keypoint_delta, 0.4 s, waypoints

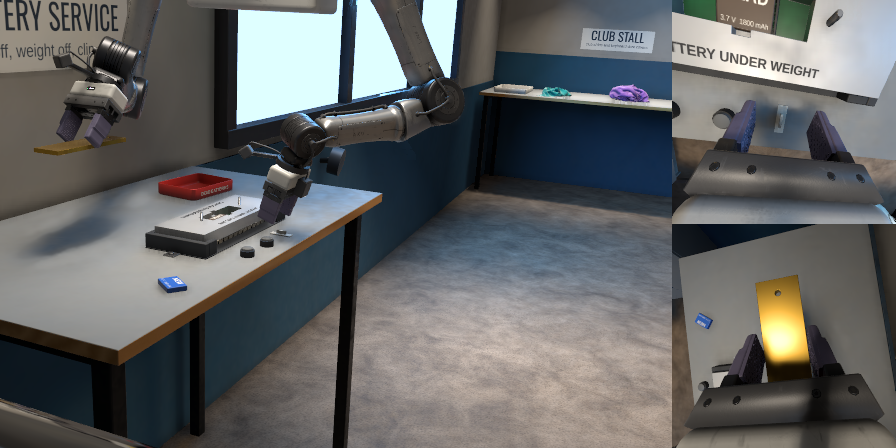R -461 231 1327, -24 76 -60, -92 0 38, 54. L -106 392 1457, -30 95 13, 39 0 92, 64. Base. Camera 442, 1 27 96, 100 -5 0

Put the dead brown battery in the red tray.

R500498500491500504509500496 L466460490466485514466485514 B500500500
